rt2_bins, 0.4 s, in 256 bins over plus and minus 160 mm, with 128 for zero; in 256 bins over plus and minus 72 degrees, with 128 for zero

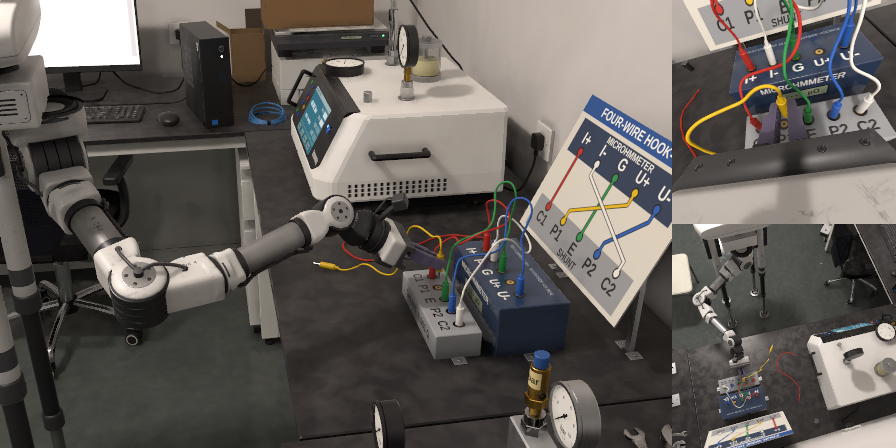R 909 -212 115, 87 -7 -48, -8 -100 1, 11. Camera 418 -1430 804, 22 88 -42, 97 -24 -1

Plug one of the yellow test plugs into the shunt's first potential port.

0 131 128 126 128 128 128 255
